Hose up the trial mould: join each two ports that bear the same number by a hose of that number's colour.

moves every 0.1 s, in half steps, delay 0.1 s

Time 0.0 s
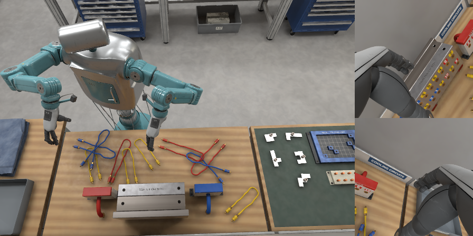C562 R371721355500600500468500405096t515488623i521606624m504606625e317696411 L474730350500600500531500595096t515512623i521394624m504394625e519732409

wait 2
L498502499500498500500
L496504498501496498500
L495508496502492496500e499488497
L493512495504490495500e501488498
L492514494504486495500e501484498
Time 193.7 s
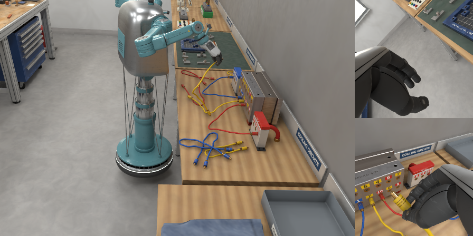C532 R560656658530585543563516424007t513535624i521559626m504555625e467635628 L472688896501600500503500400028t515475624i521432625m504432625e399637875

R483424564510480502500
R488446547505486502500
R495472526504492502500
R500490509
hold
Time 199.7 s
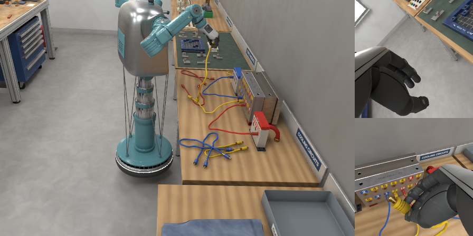C532 R556641670523583551572521433006t509536624i523556625m504557626e474633627 L473688896501600500502500400028t515475624i521432625m504432625e399637875

hold
hold
hold
hold
hold
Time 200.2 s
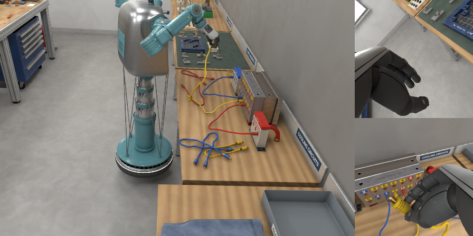C532 R556641670523583551572521433006t509536624i523556625m504557626e474633627 L473688896501600500502500400028t515475624i521432625m504432625e399637875

hold
hold
hold
hold
hold
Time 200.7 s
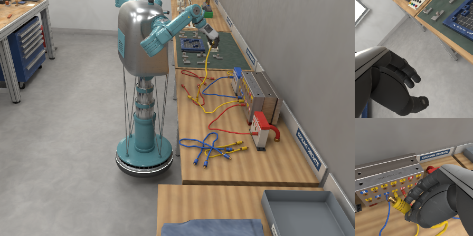C532 R556641670523583551572521433006t509536624i523556625m504557626e474633627 L473688896501600500502500400028t515475624i521432625m504432625e399637875

hold
hold
R503530499
R504560495
R512580488e466520507
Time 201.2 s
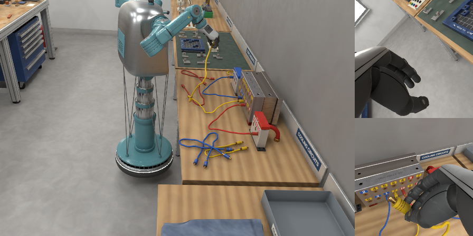C532 R557646670523583551572521433006t509536624i523556625m504557626e471634627 L473688896501600500502500400028t515475624i521432625m504432625e399637875

R520588480e471518507
R523592477499502502500e481512505
R522590479497508503500e493506501
R523590482490516507500e516496494
R525590483487524510500e542492490
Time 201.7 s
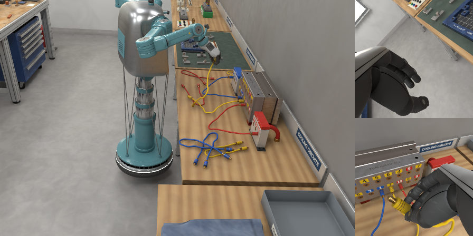C532 R562669665523584549569521431006t509536624i523556625m504557626e469637628 L473688896501600500502500400028t515475624i521432625m504432625e399638875

R529590480485532515500e569486487
R534590473483538519500e594490489
R544590465482542521500
R551588459484542521500
R554588456487542525500
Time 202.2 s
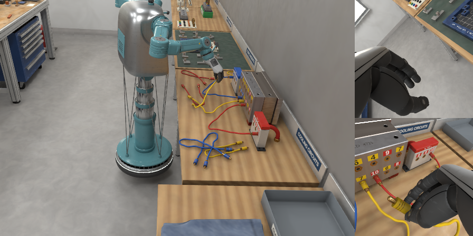C532 R571693657522593530541519411005t509536624i523556625m504557626e492635626 L473688896501600500502500400028t515475624i521432625m504432625e399637875

R554588456489542526500
R553586458490540524500
R551580463493538521500
R545568472497532516500
R540558478497526512500
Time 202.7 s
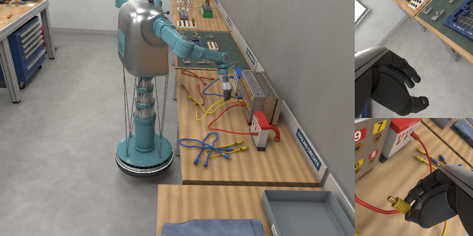C532 R584716646509598517503516401005t509536624i523556625m504557626e521637634 L473688896501600500502500400028t515475624i521432625m504432625e399637875

R534548487499522508500
R531542494498516504500
R519524497499510502500
R506508501
Rt511539481i496476488m501484492
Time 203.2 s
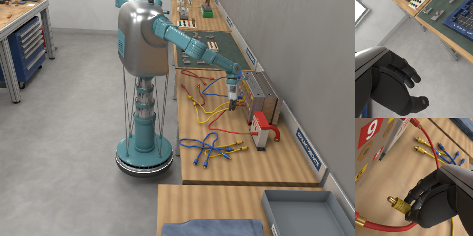C532 R592727643506599515487515402005t509536624i523556625m504557626e531641640 L473688896501600500502500400028t515475624i521432625m504432625e399637875

Rt510532486i497480491m501486493
Rt510531487i497481492m502487494
hold
Rm502486494
hold
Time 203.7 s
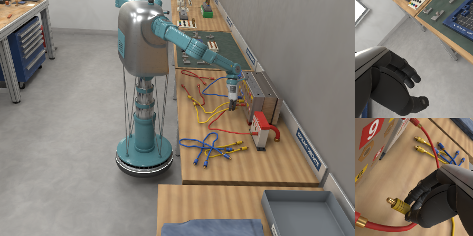C532 R592727643506599515487515402000t512548621i522547622m504553625e531641640 L473688896501600500502500400028t515475624i521432625m504432625e399637875

Rt505514494i497494497m501491496
Rt506517492i497492496m501490495
Rt506519490i498490495m501489494
Rt507520490i499488494m501488494
Rt508521489
